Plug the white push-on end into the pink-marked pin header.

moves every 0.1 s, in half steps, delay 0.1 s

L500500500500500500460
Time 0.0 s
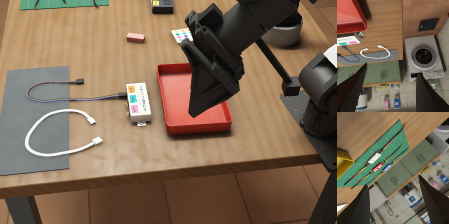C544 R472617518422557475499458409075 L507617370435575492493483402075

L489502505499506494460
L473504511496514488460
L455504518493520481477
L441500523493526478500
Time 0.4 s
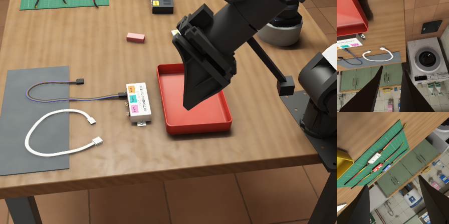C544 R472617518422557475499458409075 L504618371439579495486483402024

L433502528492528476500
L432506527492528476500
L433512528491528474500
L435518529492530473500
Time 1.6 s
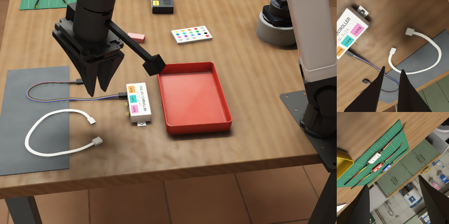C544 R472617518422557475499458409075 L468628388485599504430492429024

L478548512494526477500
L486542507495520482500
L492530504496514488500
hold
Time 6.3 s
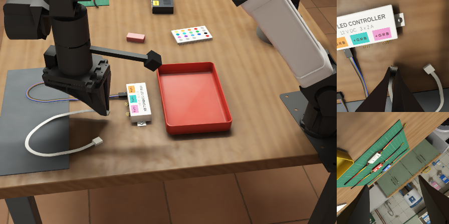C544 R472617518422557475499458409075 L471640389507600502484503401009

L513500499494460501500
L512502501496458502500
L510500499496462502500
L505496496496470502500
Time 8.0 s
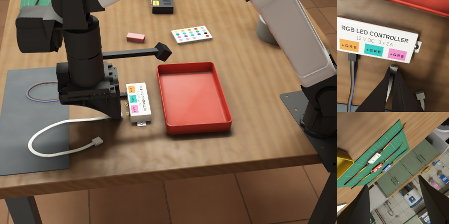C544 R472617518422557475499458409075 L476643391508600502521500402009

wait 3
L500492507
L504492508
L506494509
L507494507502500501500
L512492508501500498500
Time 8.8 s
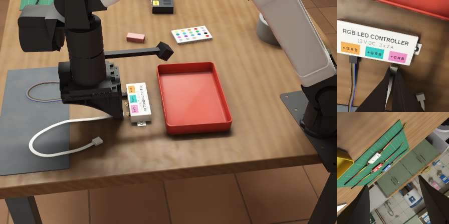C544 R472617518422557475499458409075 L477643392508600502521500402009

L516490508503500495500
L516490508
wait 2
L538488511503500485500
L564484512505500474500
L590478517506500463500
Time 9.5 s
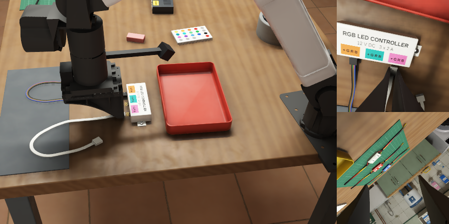C544 R472617518422557475499458409075 L478643392509600502520500402009

L616472520507500450500
L636464523508500441500
L654458526509500432500
L667452527511500423500
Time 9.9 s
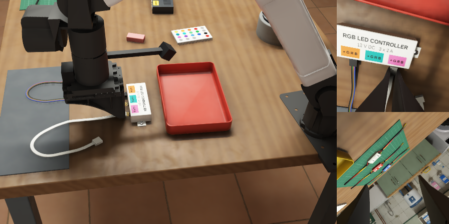C544 R472617518422557475499458409075 L479643392510600501520499402009

L676446528509498417500
L676446528509498417500
L671448528511500418500
L648458524509500432500
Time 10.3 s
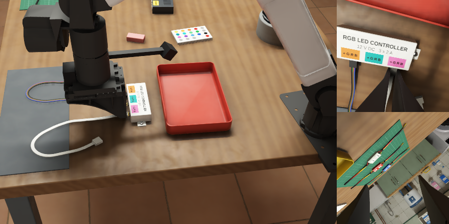C544 R472617518422557475499458409075 L480643392511599501521499402009

L623468522508500445500
L597476517507500457500
L573482513507500468500
L547486509503500481500
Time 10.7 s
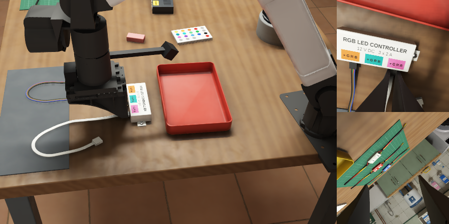C544 R472617518422557475499458409075 L480643392510600502521500402009

L522490507503500492500
L495492504501500506500
L472494503501500517500
L470492502501500517500
L470492502
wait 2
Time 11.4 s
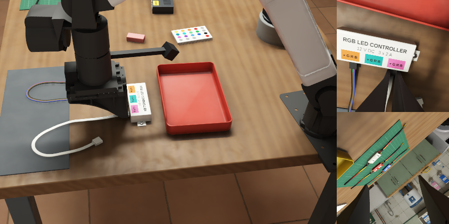C544 R472617518422557475499458409075 L479643392508600502521500402009

L484490502500500507521
L497490505501500503500
L497490505502500501500
L489490505
L486480503
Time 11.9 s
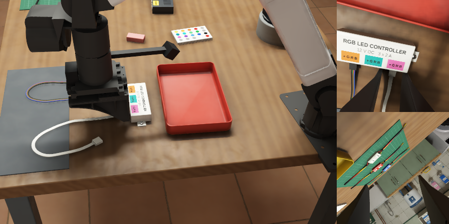C544 R472617518422557475499458409075 L480643392509600502521500402030

L488470504501500506500
L491454506502500516500
L494438506500500529500
L493424503501500539500
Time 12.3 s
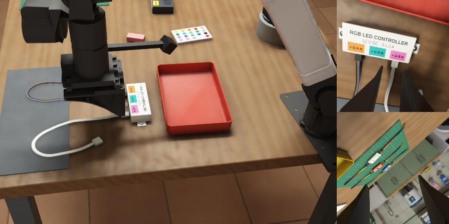C544 R472617518422557475499458409075 L478639392505600502521501402030

L493422500499498540500
L494432498501498539500
L496444499501500539500
L497454501501500539500
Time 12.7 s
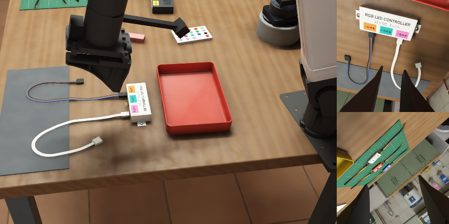C544 R472617518422557475499458409075 L476625392479598503521507402030

L497456501501498539500
L494464501501498539500
L494474501500498536500
L498486499499500523500
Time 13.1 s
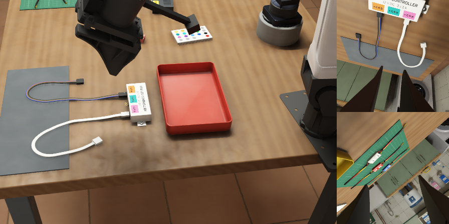C544 R472617518422557475499458409075 L474617392455589503518513403030

hold
hold
hold
hold
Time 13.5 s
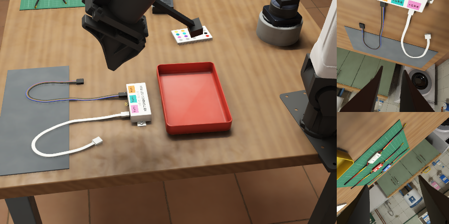C544 R472617518422557475499458409075 L474616392446584503517514403030

hold
hold
hold
hold
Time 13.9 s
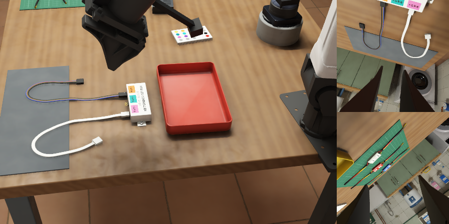C544 R472617518422557475499458409075 L474616392446584503517514403030

hold
hold
hold
hold
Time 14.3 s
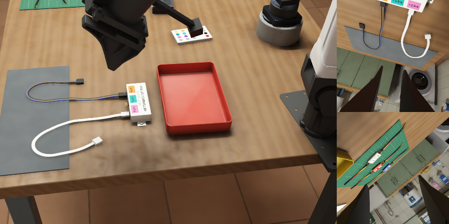C544 R472617518422557475499458409075 L474616392446584503517514403030

done
